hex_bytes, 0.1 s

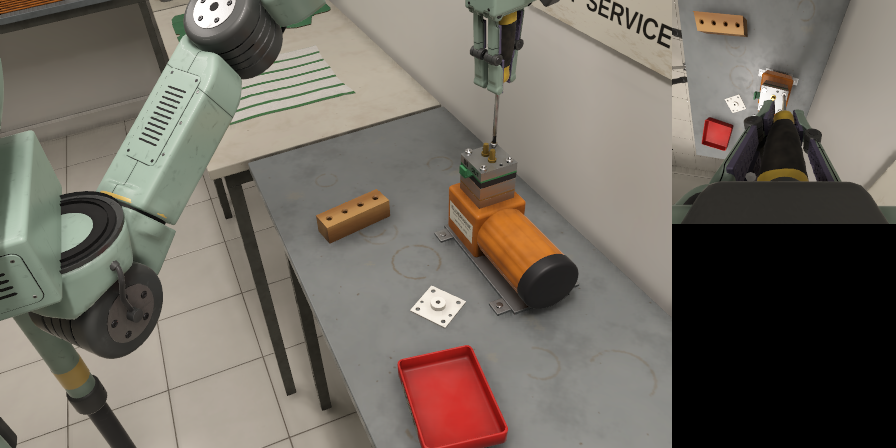R 178 390 749, 0 100 0, 84 0 55, 24. Base. Camera 665, -7 64 76, 99 11 0

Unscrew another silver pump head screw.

8028027D97F98019AFFFF800800800
